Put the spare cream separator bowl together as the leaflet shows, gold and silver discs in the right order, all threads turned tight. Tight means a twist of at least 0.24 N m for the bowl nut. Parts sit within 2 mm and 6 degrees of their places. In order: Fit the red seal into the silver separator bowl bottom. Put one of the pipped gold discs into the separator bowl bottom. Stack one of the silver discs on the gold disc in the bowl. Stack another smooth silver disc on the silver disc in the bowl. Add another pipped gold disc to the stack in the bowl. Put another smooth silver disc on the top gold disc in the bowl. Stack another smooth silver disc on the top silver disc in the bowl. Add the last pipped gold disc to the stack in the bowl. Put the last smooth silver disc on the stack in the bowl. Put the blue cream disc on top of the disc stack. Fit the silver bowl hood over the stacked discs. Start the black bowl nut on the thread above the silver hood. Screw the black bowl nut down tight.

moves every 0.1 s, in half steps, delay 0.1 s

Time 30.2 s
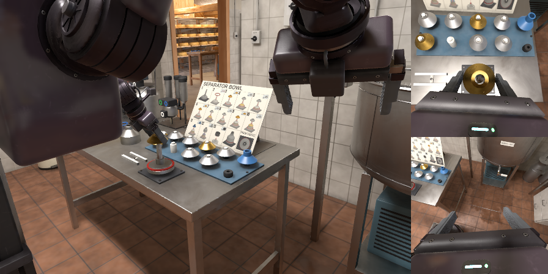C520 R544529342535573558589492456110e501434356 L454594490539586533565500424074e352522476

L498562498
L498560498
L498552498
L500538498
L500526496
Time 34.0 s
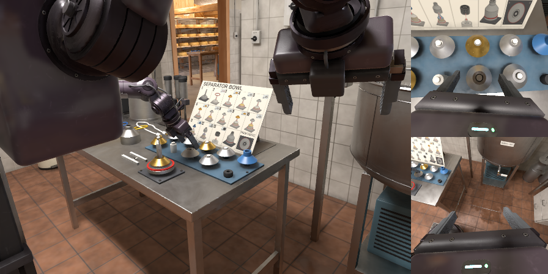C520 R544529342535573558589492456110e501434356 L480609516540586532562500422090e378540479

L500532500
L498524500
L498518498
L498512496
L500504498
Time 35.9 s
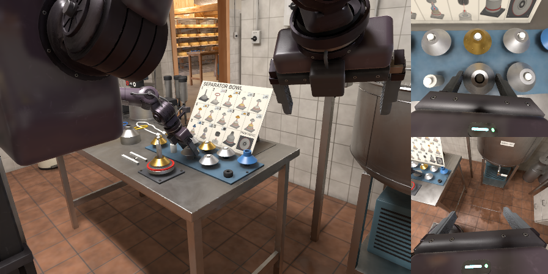C520 R544529342535573558589492456110e501434356 L481616517540586532562500422074e379542478

L475422475
L459426458500498500500
L448434447
L441442440498498500500
L438456434498498500500
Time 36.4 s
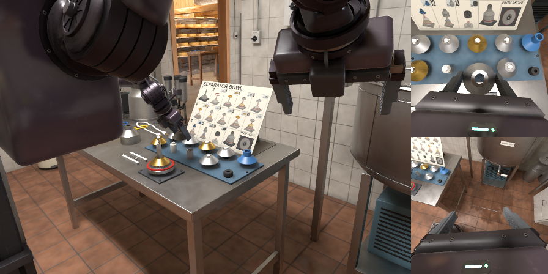C520 R544529342535573558589492456110e501434356 L473595509540586533563500422074e369535480

L436468435
L441482440500498500500
L452492449
L468498463498498500500
L479500478
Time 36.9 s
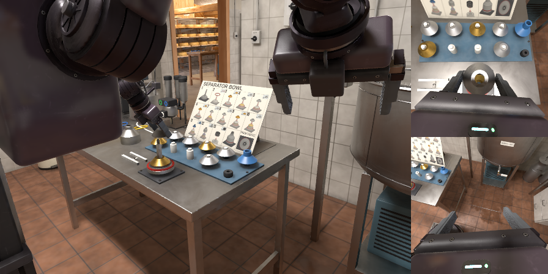C520 R544529342535573558589492456110e501434356 L457588492540586533564500423074e354524477

L491500489
hold
hold
L498498498
hold
hold
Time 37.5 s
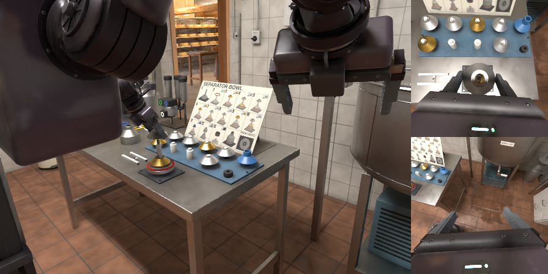C520 R544529342535573558589492456110e501434357 L454588490539586533565499424074e352522476

L498514498
L500530498
L500544498
L498558500
L498566498
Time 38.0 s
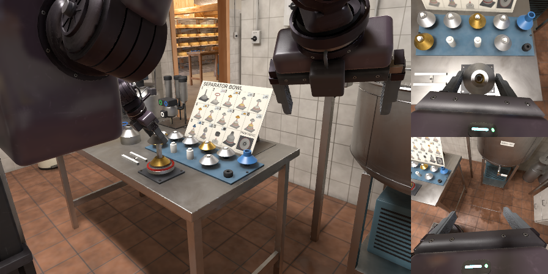C520 R544529342535573558589492456110e501434356 L454592490539586533565500424074e352524476

L498568498
L498556498
L500538498
L500526498
L498516498500500500516
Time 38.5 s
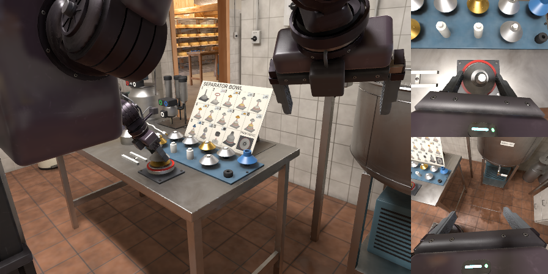C520 R544529342535573558589492456110e501434356 L454609490539586532565499424074e352529473

L498508498
L500502498
hold
hold
hold
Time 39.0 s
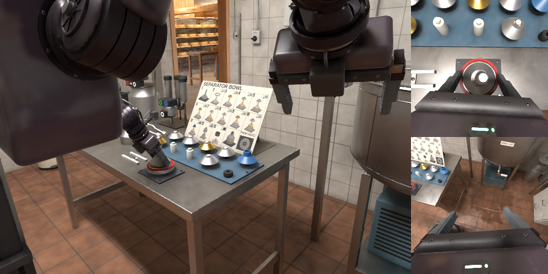C520 R544529342535573558589492456110e501434356 L454613490539586532565499424090e352530473

hold
hold
L500484498
L500464498
L498436500
L502414500
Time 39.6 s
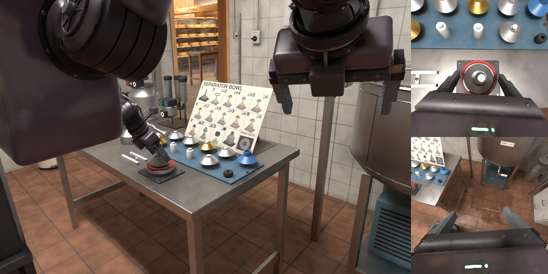C520 R544529342535573558589492456110e501434356 L454608490539586532565499424090e352529473

L516406500500502502500
L535416504500504502500e543508523
L566456511500508500500
L592502516500512500500
L600528515500514500500
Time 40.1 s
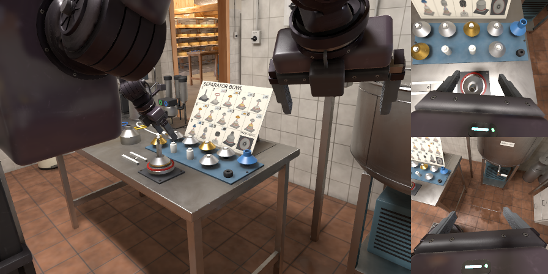C520 R544529342535573558589492456110e501434356 L465590492541586531561500421090e360528478

L598536515502516500500
L594542514502516500500
L588546512502514500500
L576544512502512498500
L561540509500510498500
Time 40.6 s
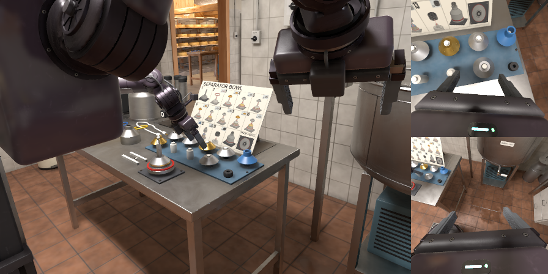C520 R544529342536573558589492456110e501434356 L492601496544586525549500413090e383541479

L539530508
L521518504502502498500
L508508501502502498500
hold
L498498500500500500500
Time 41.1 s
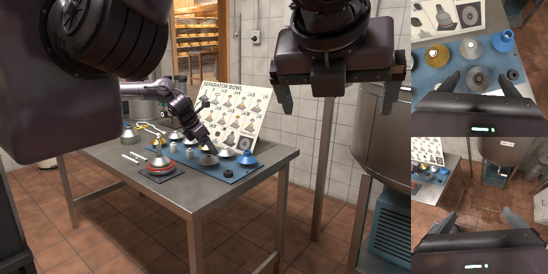C520 R544529342535573558589492456110e501434356 L500607497546586523545500411090e392544478

hold
hold
hold
L498508498
L498520498
L498530496
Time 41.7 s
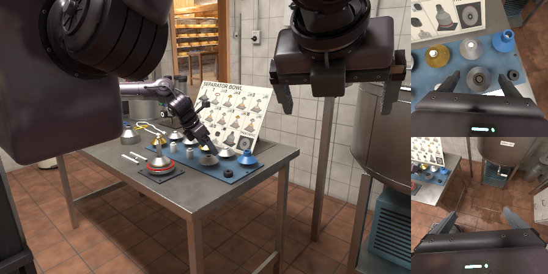C520 R545529342535573558589492456110e501434356 L500608498545586523545500411090e392544478

L498536496
L498532498
L498524498
L498516498
L498512498
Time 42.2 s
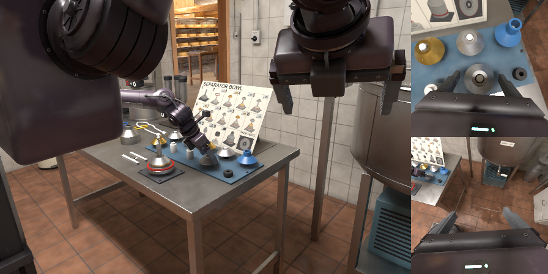C520 R545529342535573558589492456110e501434356 L500616497545586523545500411090e392546476

hold
hold
L498498500500500500481
hold
hold
hold
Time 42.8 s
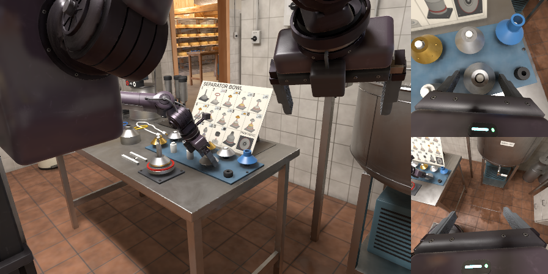C520 R544529342535573558589492456110e501434356 L500618497545586523545500411090e392546476

hold
hold
L498500498
L498500498500500500497
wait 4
L498486500
L498472498
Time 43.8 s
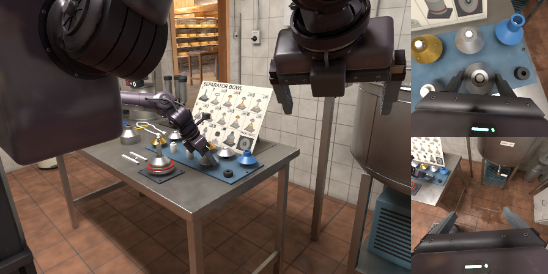C520 R544529342535573558589492456110e501434356 L500618497545586523545500411073e392546476

L496448498
L488432497
L469426495500496500500
L445432492500490500500
L428442488500488500500
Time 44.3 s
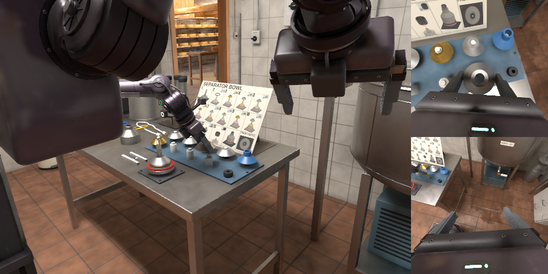C520 R545529342535573558589492456110e501434356 L495602496545586524547500412073e388543479

L420448487500488500500
L414456486500488500500
L412462484500486500500
L409474482498486500500
L410482484498488500500
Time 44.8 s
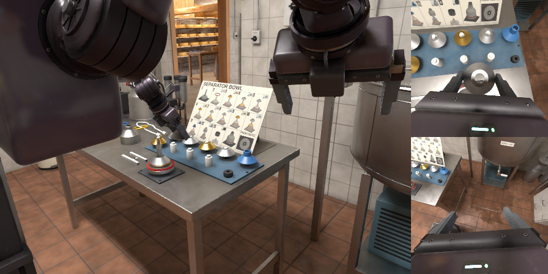C520 R544529342535573558589492456110e501434356 L472590493542586530558500419073e370535480

L422490487500490500500
L438494489500492500500
L457498491500494500500
L475500495
L488500497
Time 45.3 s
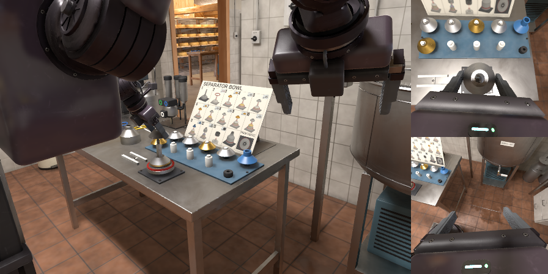C520 R544529342535573558589492456110e501434356 L455588490540586533564500423073e353523477

hold
hold
hold
L498512498
L498528498
L498544498
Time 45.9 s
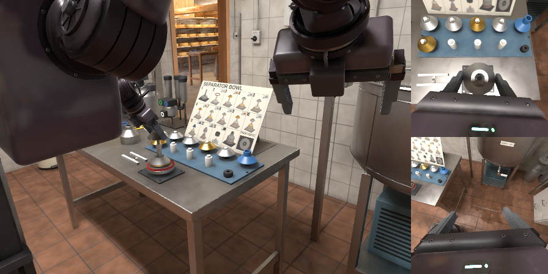C520 R544529342535573558589492456110e501434356 L454590490539586533564500423073e352522476

L500556498
L498564498500498500500
L498566498
L498554498500500500500
L498536498
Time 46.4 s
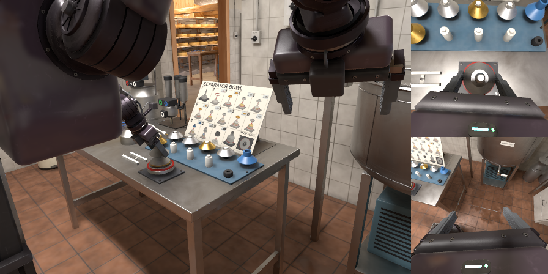C520 R544529342535573558589492456110e501434356 L454607490539586533565500424073e352527474

L500524498
L500516498500500500517
L500508498
hold
hold
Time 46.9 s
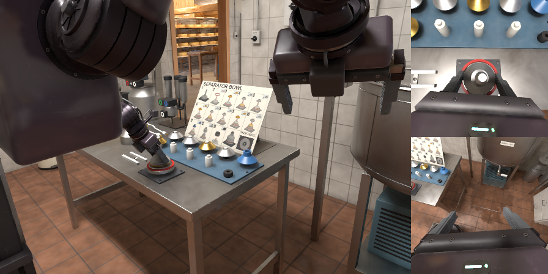C520 R544529342535573558589492456110e501434356 L454612490539586533565500424073e352529473

hold
hold
hold
L498498498
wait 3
L500486498
L500468498
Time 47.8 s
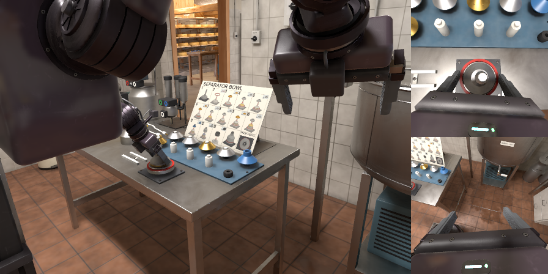C520 R544529342535573558589492456110e501434356 L454612490539586533565500424090e352529473

L500442500
L498422500
L495412513
L494416533500498500503
L489448562500490500500
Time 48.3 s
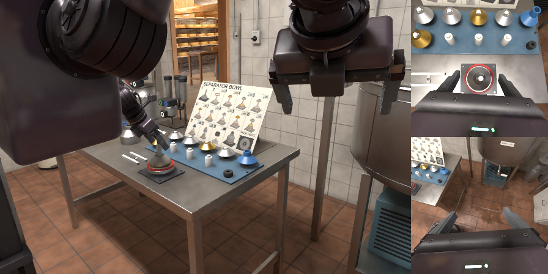C520 R544529342535573558589492456110e501434356 L454595491539586533565500424090e351523475

L484484586500482500500
L483506597500482500500
L481516597502484500500
L480522595502484500500
L482524593502484498500
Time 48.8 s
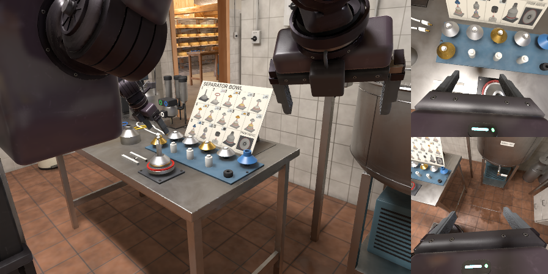C520 R544529342535573558589492456110e501434356 L450591514534586538575500433093e352521476

L482528591502484498500
L482532591502482500500
L482534589502482500500
L483536584502484500500
L486534572502488500500
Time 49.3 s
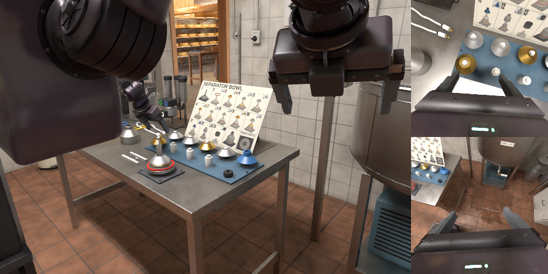C520 R544529342535573558589492456110e501434356 L445600540528585544584500446093e358527478

L488528556502490500500
L490518537502492500500
L494510521502494500500
L497504508
hold
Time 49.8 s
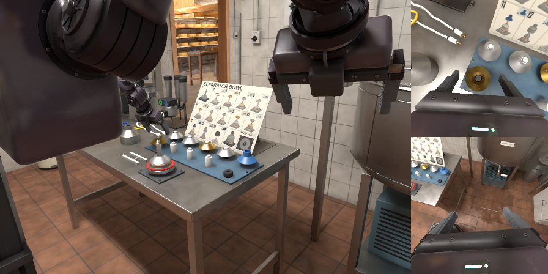C520 R544529342535573558589492456110e501434356 L442607555524585547589500454093e364532479

hold
hold
L500506498500500500497
L500516498
L498530496
L498536496
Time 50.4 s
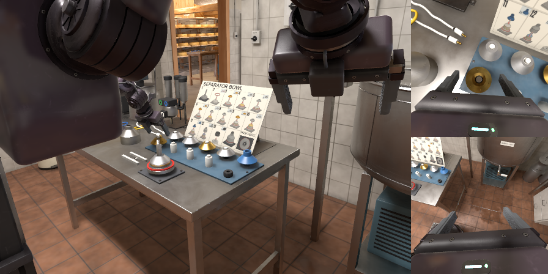C520 R544529342535573558589492456110e501434356 L442609555524585547589500455093e365532479

L498532496
L500522496
L500516498
L500510498
L500504498
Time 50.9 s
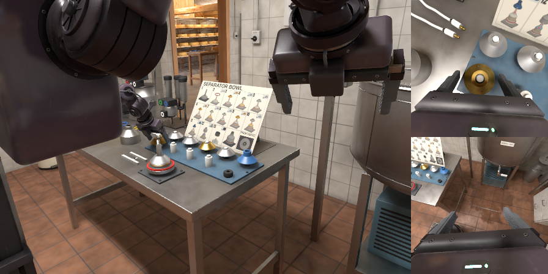C520 R544529342535573558589492456110e501434356 L442617555524585547589500455090e367535478

hold
hold
L500498498500500500481
hold
hold
hold
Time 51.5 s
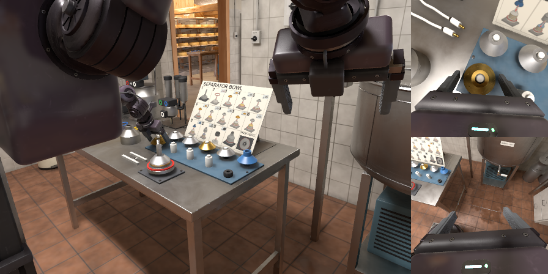C520 R544529342535573558589492456110e501434356 L442618555524585547589500454090e367536478

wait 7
L500496498
hold
hold
hold
L500484496
L500466496
L501442492
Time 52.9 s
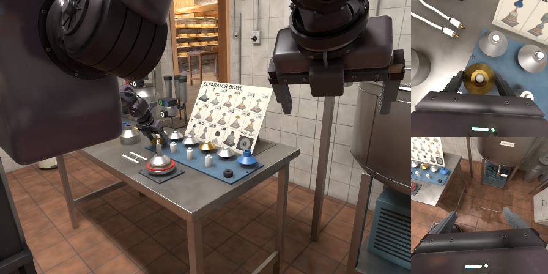C520 R544529342535573558589492456110e501434356 L442617555524585547589500455073e367535478

L502428482500502500500
L509430453500508500500
L514440424500514500500
L516448410500516500500
L518452405500518500500
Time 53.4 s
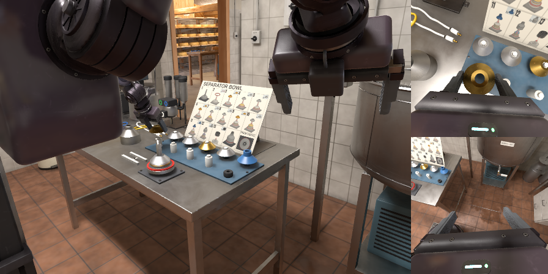C520 R544529342535573558589492456110e501434356 L444600545527585546586500449073e359528478

L519458403500518500500
L519464401500518500500
L519472399498518500500
L519476397498518500500
L518484395500516500500
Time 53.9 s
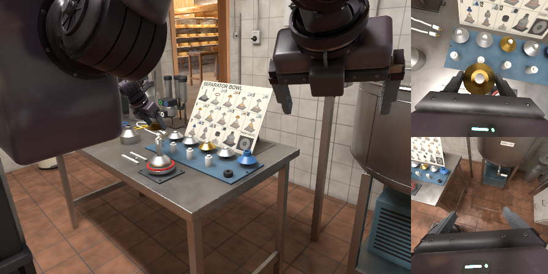C520 R544529342535573558589492456110e501434356 L448590522534585542578500437073e351520476

L517492399500516500500
L516496412498516500500
L514498428500512500500
L510500449500508500500
L505502469
